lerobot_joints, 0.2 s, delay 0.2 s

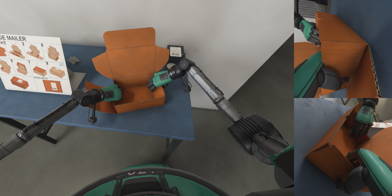R joints 36 25 -31 79 69 -71 -85, 539 -108 34, 31 6 -95, -12 99 2, 37, tips 15 24 124, 21 76 125, 4 77 125, -12 73 122, -28 75 109. L joints 28 46 -48 101 56 -31 -66, 520 123 23, 67 3 -74, -5 100 0, 0, tips 16 -42 123, 22 -54 125, 5 -52 125, -13 -51 121, -27 -51 109. Torso joints 303. Base. Head -5 50. Camera 104 -7 550, 59 -6 -81, -9 -100 1
{"right_j1.pos": 35.9, "right_j2.pos": 24.7, "right_j3.pos": -31.0, "right_j4.pos": 78.5, "right_j5.pos": 69.4, "right_j6.pos": -71.3, "right_j7.pos": -84.6, "right_grip.pos": 39, "right_thumb_x.pos": 15.2, "right_thumb_y.pos": 23.8, "right_thumb_z.pos": 123.8, "right_index_x.pos": 21.0, "right_index_y.pos": 76.0, "right_index_z.pos": 125.0, "right_middle_x.pos": 4.0, "right_middle_y.pos": 76.5, "right_middle_z.pos": 125.3, "right_ring_x.pos": -12.3, "right_ring_y.pos": 72.8, "right_ring_z.pos": 121.5, "right_little_x.pos": -27.6, "right_little_y.pos": 75.1, "right_little_z.pos": 109.3, "left_j1.pos": 27.6, "left_j2.pos": 45.8, "left_j3.pos": -48.5, "left_j4.pos": 100.5, "left_j5.pos": 56.1, "left_j6.pos": -30.7, "left_j7.pos": -66.4, "left_grip.pos": 0, "left_thumb_x.pos": 16.1, "left_thumb_y.pos": -41.5, "left_thumb_z.pos": 123.2, "left_index_x.pos": 22.0, "left_index_y.pos": -54.0, "left_index_z.pos": 125.1, "left_middle_x.pos": 5.1, "left_middle_y.pos": -52.3, "left_middle_z.pos": 125.0, "left_ring_x.pos": -12.6, "left_ring_y.pos": -50.7, "left_ring_z.pos": 120.7, "left_little_x.pos": -27.0, "left_little_y.pos": -50.5, "left_little_z.pos": 109.3, "t1.pos": 303.5, "forward.pos": 0.0, "left.pos": 0.0, "turn_left.pos": 0.0, "pan.pos": -5.0, "tilt.pos": 50.1}

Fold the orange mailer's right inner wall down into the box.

{"right_j1.pos": 36.1, "right_j2.pos": 24.6, "right_j3.pos": -31.5, "right_j4.pos": 76.2, "right_j5.pos": 69.2, "right_j6.pos": -71.0, "right_j7.pos": -86.9, "right_grip.pos": 29, "right_thumb_x.pos": 15.3, "right_thumb_y.pos": 29.0, "right_thumb_z.pos": 123.3, "right_index_x.pos": 20.6, "right_index_y.pos": 69.6, "right_index_z.pos": 124.7, "right_middle_x.pos": 4.0, "right_middle_y.pos": 71.8, "right_middle_z.pos": 124.5, "right_ring_x.pos": -12.3, "right_ring_y.pos": 68.1, "right_ring_z.pos": 121.5, "right_little_x.pos": -27.7, "right_little_y.pos": 70.3, "right_little_z.pos": 109.3, "left_j1.pos": 25.7, "left_j2.pos": 45.6, "left_j3.pos": -48.7, "left_j4.pos": 99.8, "left_j5.pos": 53.8, "left_j6.pos": -27.2, "left_j7.pos": -67.2, "left_grip.pos": 0, "left_thumb_x.pos": 19.6, "left_thumb_y.pos": -74.9, "left_thumb_z.pos": 104.4, "left_index_x.pos": 19.4, "left_index_y.pos": -35.1, "left_index_z.pos": 115.9, "left_middle_x.pos": 4.3, "left_middle_y.pos": -44.0, "left_middle_z.pos": 120.8, "left_ring_x.pos": -12.0, "left_ring_y.pos": -47.9, "left_ring_z.pos": 119.5, "left_little_x.pos": -26.7, "left_little_y.pos": -50.1, "left_little_z.pos": 109.1, "t1.pos": 302.9, "forward.pos": 0.0, "left.pos": 0.0, "turn_left.pos": 0.0, "pan.pos": -4.9, "tilt.pos": 50.1}
